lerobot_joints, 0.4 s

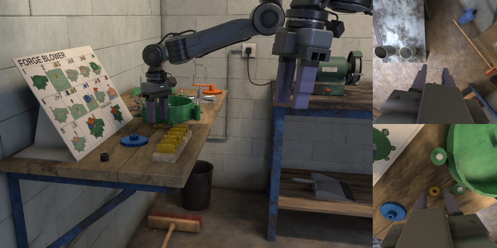R joints -3 -4 20 82 12 -78 28, 369 -360 887, 0 0 -100, -86 -51 0, 44. L joints -34 7 -7 134 11 -93 4, 261 242 1072, 12 1 -99, 9 -100 0, 39. Torso joints 702. Base. Camera 631 791 1217, -29 -91 -29, -95 30 0
{"right_j1.pos": -3.4, "right_j2.pos": -4.1, "right_j3.pos": 19.7, "right_j4.pos": 82.2, "right_j5.pos": 12.4, "right_j6.pos": -77.6, "right_j7.pos": 27.5, "right_grip.pos": 47, "left_j1.pos": -33.9, "left_j2.pos": 7.4, "left_j3.pos": -6.6, "left_j4.pos": 134.4, "left_j5.pos": 11.1, "left_j6.pos": -93.1, "left_j7.pos": 3.7, "left_grip.pos": 42, "t1.pos": 701.7, "forward.pos": 0.0, "left.pos": 0.0, "turn_left.pos": 0.0}

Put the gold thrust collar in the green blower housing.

{"right_j1.pos": -3.2, "right_j2.pos": -4.2, "right_j3.pos": 19.7, "right_j4.pos": 81.6, "right_j5.pos": 12.4, "right_j6.pos": -77.0, "right_j7.pos": 27.6, "right_grip.pos": 47, "left_j1.pos": -33.9, "left_j2.pos": 7.4, "left_j3.pos": -6.5, "left_j4.pos": 134.4, "left_j5.pos": 11.1, "left_j6.pos": -93.1, "left_j7.pos": 3.6, "left_grip.pos": 42, "t1.pos": 701.6, "forward.pos": -0.1, "left.pos": -0.1, "turn_left.pos": 0.0}
